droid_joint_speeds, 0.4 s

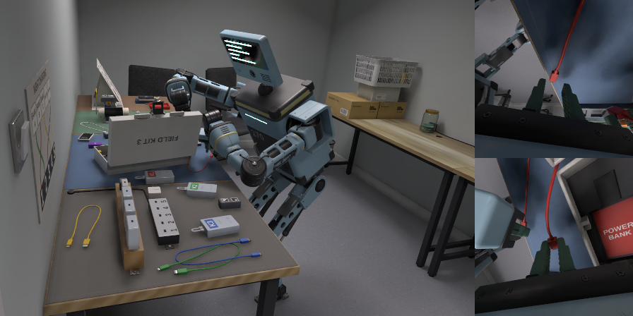R joints 142 37 -104 107 -59 83 -11, 440 -130 70, -27 14 -95, 93 -22 -29, 15. L joints 96 10 -62 110 -92 93 144, 357 -78 32, -29 -41 -86, 78 -63 4, 30. Torso joints 320. Base. Camera 1220 1331 630, -55 -76 -35, -83 55 9

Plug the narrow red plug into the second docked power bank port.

[0.00, 0.00, 0.00, 0.00, 0.00, 0.00, 0.00, 1.00, -0.08, 0.03, -0.06, -0.01, -0.08, -0.05, -0.06, 0.73, 0.000, 0.000, 0.000, 0.000]
